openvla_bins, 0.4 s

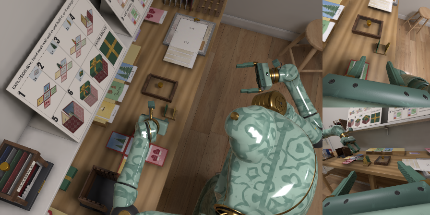R 349 -127 1356, -100 8 2, -7 -93 35, 110. L -13 47 1276, 20 -19 96, 95 29 -14, 55. Base. Camera 2077, 2 -47 -88

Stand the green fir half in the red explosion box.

128 128 128 128 128 128 255 144 106 177 128 128 130 60 128 128 128
